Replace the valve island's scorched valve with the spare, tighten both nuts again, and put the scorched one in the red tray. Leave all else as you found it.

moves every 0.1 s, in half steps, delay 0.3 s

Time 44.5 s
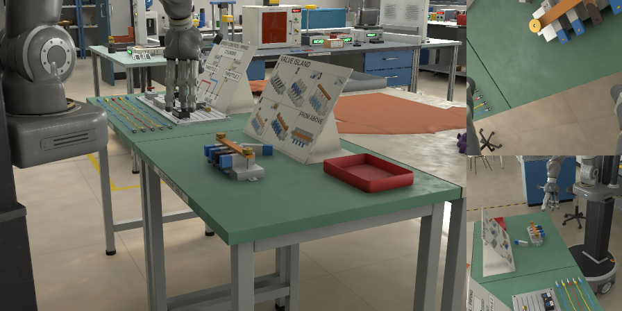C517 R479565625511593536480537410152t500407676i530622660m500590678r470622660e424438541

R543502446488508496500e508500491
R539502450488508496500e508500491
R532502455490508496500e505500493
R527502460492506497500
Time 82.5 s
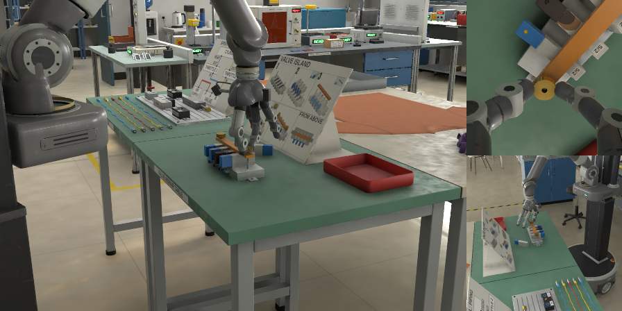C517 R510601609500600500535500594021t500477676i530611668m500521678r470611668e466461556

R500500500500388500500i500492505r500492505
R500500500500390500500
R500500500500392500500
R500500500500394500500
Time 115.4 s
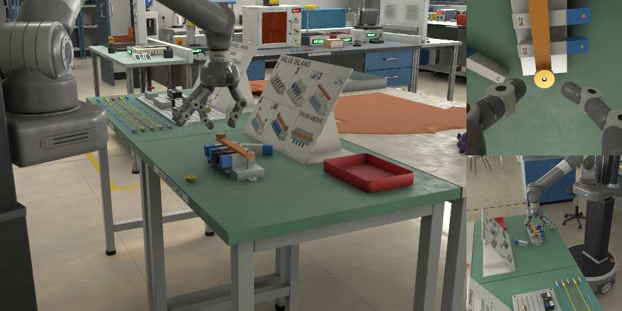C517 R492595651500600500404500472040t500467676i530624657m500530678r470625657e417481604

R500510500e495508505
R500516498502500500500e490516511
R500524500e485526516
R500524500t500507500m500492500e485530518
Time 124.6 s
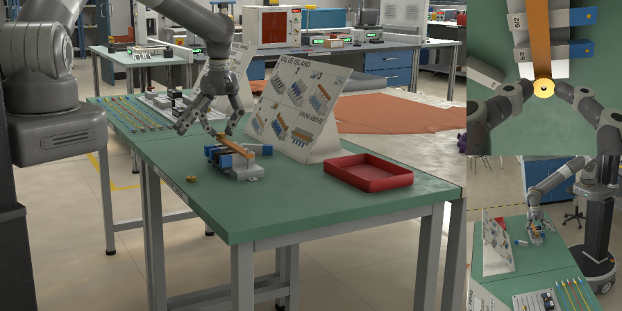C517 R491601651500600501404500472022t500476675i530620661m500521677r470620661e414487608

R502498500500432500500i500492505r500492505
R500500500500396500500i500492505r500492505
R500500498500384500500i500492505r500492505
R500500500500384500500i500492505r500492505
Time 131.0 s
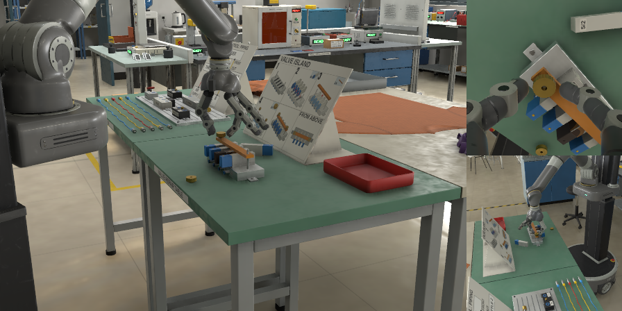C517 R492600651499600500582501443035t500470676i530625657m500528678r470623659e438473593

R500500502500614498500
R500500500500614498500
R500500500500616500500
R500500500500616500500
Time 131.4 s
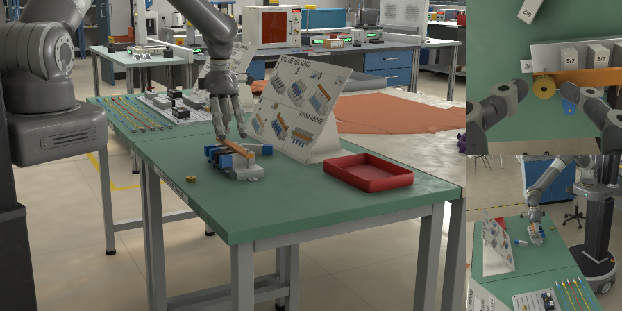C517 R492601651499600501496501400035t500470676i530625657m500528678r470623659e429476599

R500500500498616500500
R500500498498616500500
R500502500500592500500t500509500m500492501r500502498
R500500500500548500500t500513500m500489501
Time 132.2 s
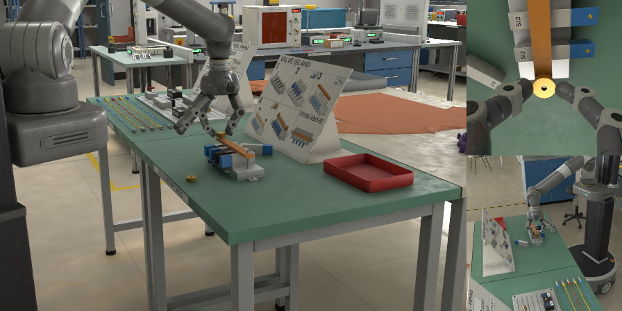C517 R492600651500600501404500472023t500476677i530625657m500523680r470622660e415486607

Ri500493506m500487495r500493506
R500500498500472500500t500510496i500492506m500486495r500493505
R500498498500424500500t500510497i500492506m500486496r500493505
R500498498500394500500i500492506r500493504
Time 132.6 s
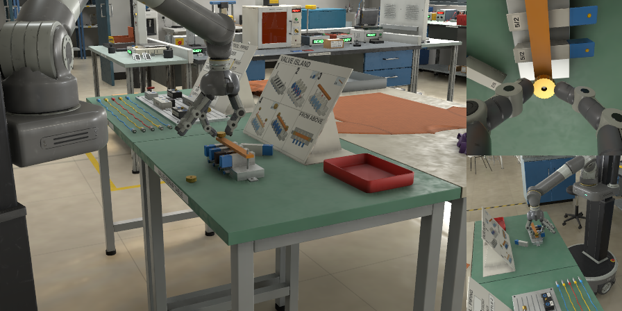C517 R491601651500600501405500469022t500476675i530618663m500521677r470616665e415487608

R500498498500384500500i500492505r500493504
R500498498500384500500i500492505r500493504
R502500500500384500500r500492504
R502498500500384500500i500494504r500493504
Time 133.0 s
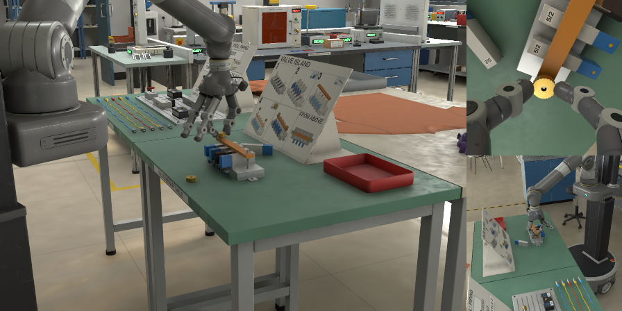C517 R491601651500600500446500416022t500476676i530609669m500521678r470607670e422481603

R500498500500384500500i500495503r500494503
R500500500500384500500i500497501r500495502
R500498500500384500500
R502500500500384502500i500499500r500497501
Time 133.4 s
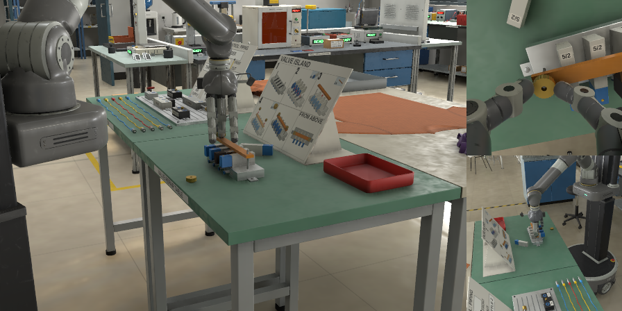C517 R491601651500600500532500405022t500476676i530602674m500521678r470599675e430476598

R500500500500384502500i500496502
R500500500502384502500
R500500500502384500500
R500500500500384500500
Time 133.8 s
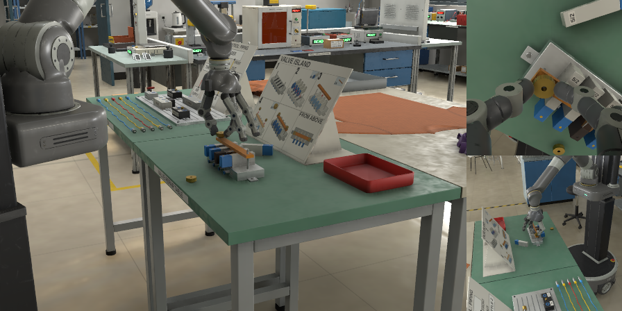C517 R492601651500600499597500477022t500476676i530598675m500521678r470595676e438473593

R500500500500384500500
R500500500500386502500
R500500500500388502500
R500500500500388500500
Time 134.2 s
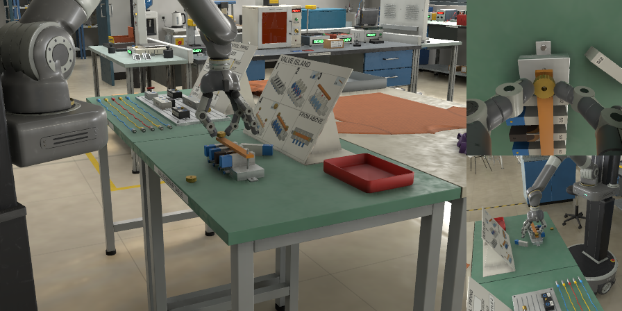C517 R492601651500600500579500562022t500476676i530596676m500521678r470595676e446471588

R500500500500390500500
R500500500500390500500
R500500500500390500500
R498500500500390500500
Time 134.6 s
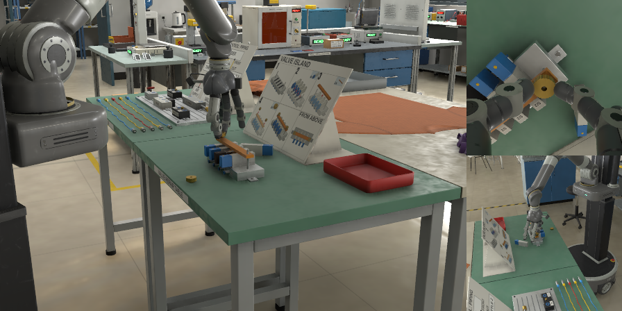C517 R492601651500600500505500600022t500476676i530596676m500521678r470595676e454471583

R498500500500392500500
R500500498500394500500
R500500498500394500500
R500500498498394500500
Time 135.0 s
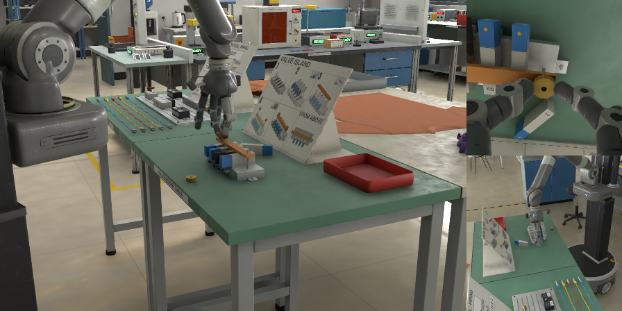C517 R492601651501600500436500577022t500476676i530596676m500521678r470595676e460472578

R500500498498396500500
R500500500500396500500
R500500500500394500500
R500500498500394502500e545524471
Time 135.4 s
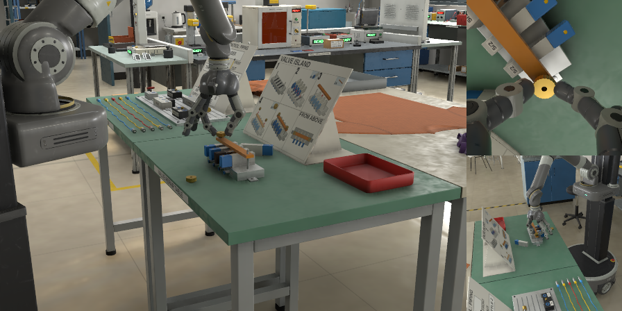C517 R492600651501600500400501496022t500476676i530596676m500521678r470595676e466474575

R500500498500412502500t500505498m500492497e554532464
R500500498500450500500t500501500m500499500
R500500500500480500500t500499500m500501500
Rt500497500m500503500
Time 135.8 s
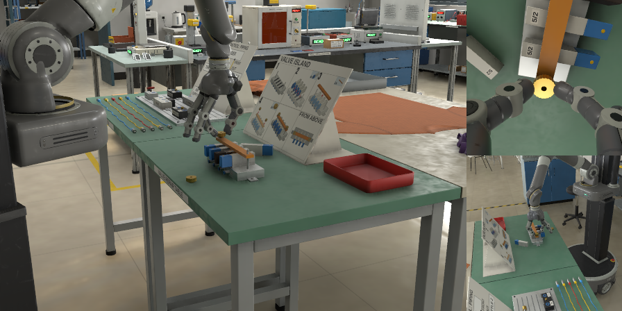C517 R492600651500600500424500435022t500476676i530596676m500521678r470595676e475479569

Rt500496500m500504500
Rt500495500i500507497m500505500r500507497
Ri500516490r500518490
Ri500521487r500520488
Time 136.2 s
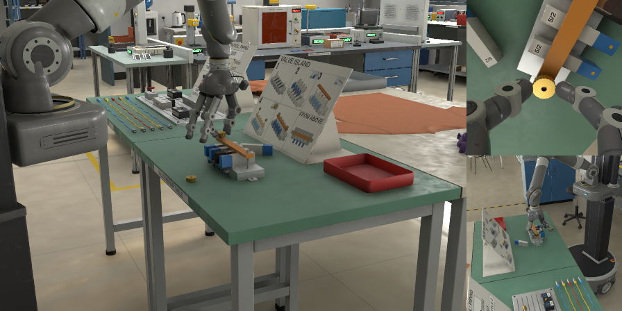C517 R492601651500600500430500429029t500473676i530597676m500525678r470595676e476480568

R500500500500506500500i500518487r500518488
R500500500500540500500i500513490r500513491
R500500500500578498500i500505496r500509493e471480518
R500500500500596498500i500503497r500505496
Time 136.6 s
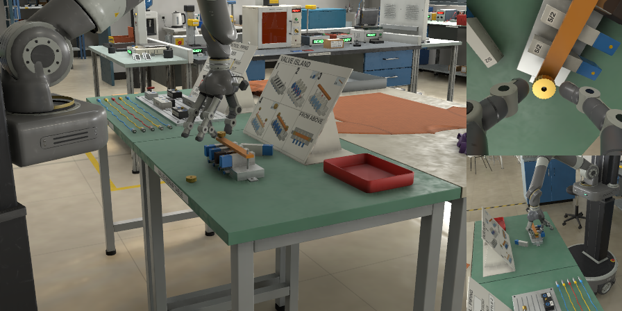C517 R492601651500600500426500433035t500470676i530618663m500528678r470617663e476480569

R500498500500600500500i500505496r500503497
R502498498500602500500
R500500498500604500500
R498500500500606500500
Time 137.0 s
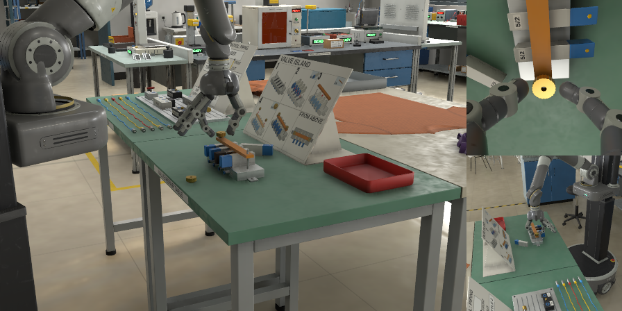C517 R491601651500600500400500490035t500470676i530622660m500528678r470624658e470476572

R500500500500606500500
R500500500500606500500
R500498500500606500500
R500498500500604500500
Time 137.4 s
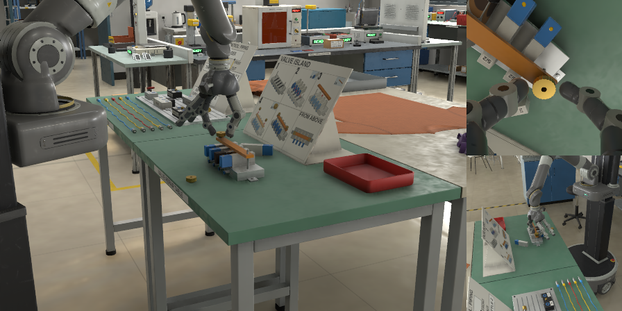C517 R492601651500600500432500573035t500470676i530624657m500528678r470625657e465474576

R500500500500606500500
R500502500500610500500
R498500500500612500500
R498498500500610500500
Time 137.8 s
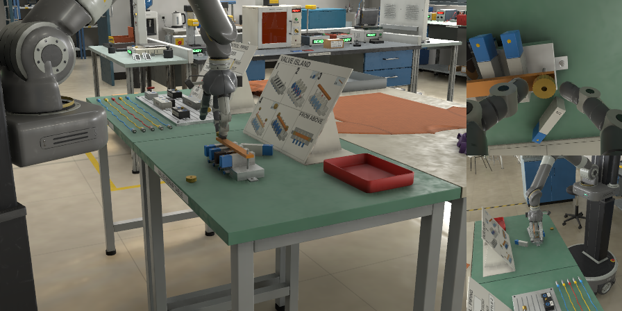C517 R492601651500600500508500600035t500470676i530624657m500528678r470625657e459472580

R500498500500610500500
R502500500500610500500
R500502500500610500500
R498500498500610500500
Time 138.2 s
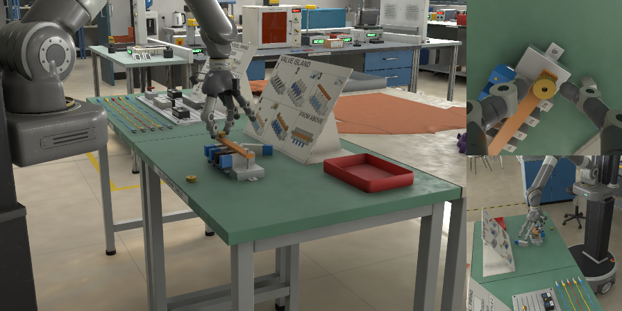C517 R492600651500600500574500567035t500470676i530624657m500528678r470625657e452471584

R498500498500610500500
R500500500500610500500
R500500500498610500500
R500500500498610500500
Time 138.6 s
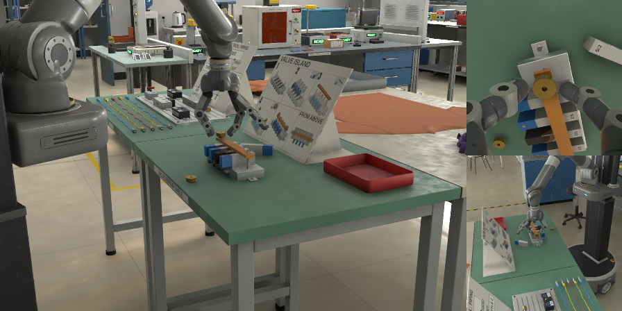C517 R492601651499600500598501478035t500470676i530624657m500528678r470625657e444471589

R500500500500610498500
R500500500500610498500
R500500500500610500500
R500500500500598500500t500506500m500494500
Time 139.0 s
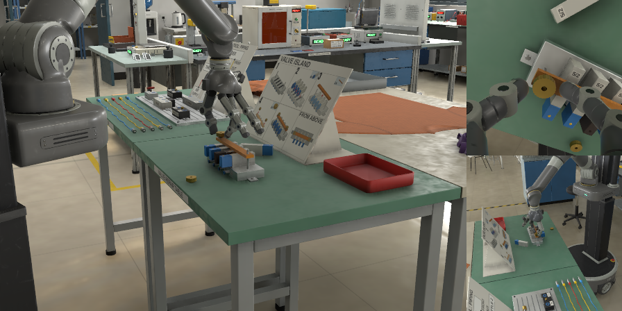C517 R492601651500600500547500412035t500470676i530624657m500528678r470625657e437473594

R500500500500560500500t500512500m500487500
R500500500500524500500t500512500
R500500500500506500500t500503499i500499500m500496498r500499501
Rt500505497i500496503m500491495r500495505
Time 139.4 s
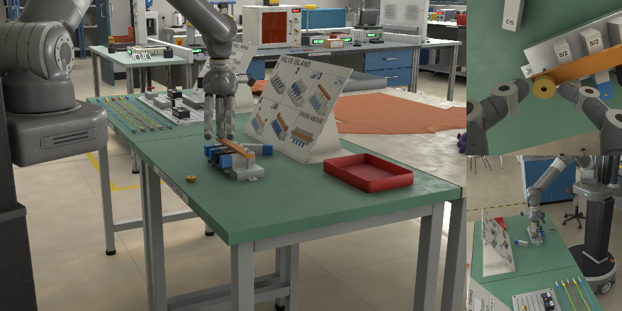C517 R492601651499600501491501400026t500474676i530624657m500523678r470625657e430475598

Rt500508496i500493506m500485493r500493506
Ri500492506r500493506
R500498500500486500500t500509497i500492506r500492506
R500498500500444500500i500492506r500492506
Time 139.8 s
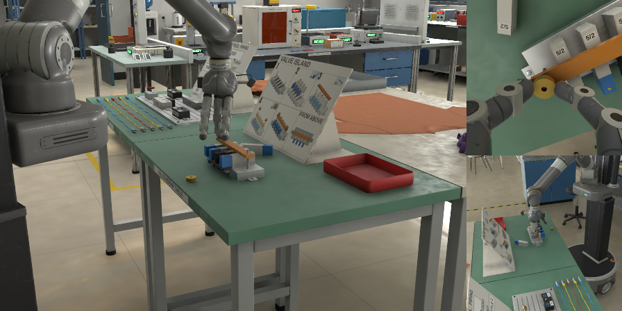C517 R492601651499600501488501401021t500477676i530620661m500521678r470620661e430476598

R500500500500406500500i500492505r500492506
R500500500500394500500i500492505r500492505
R500498500500392500500i500492505r500492505
R500498500500390500500i500492505r500493504
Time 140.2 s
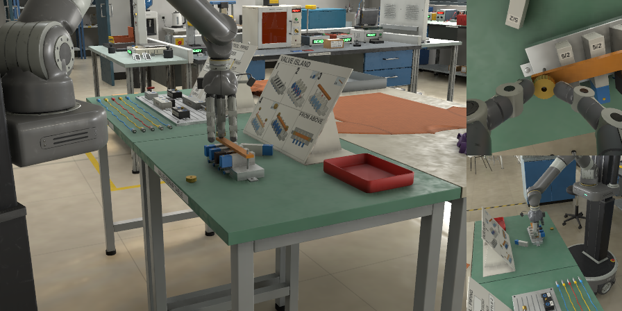C517 R492601651499600500537500407021t500477676i530609668m500521678r470611668e433474596

R500498500500392500500i500492505r500493504
R500498500500392500500i500492504
R500500500500392500500
R500500500500392500500r500497501
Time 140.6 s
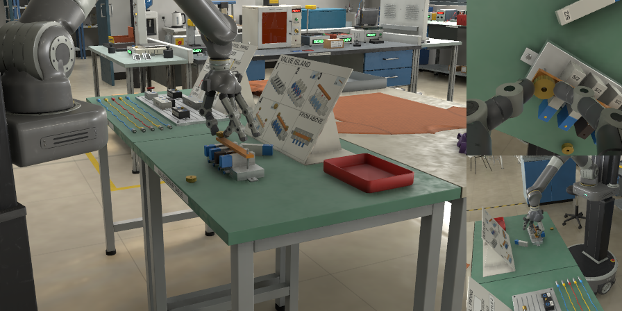C517 R492601651500600500590500456021t500477676i530601673m500521678r470603673e441472591

R500498500500392502500i500498501
R500498500500392502500r500497501
R500500500500392500500r500496501
R500500500500392500500
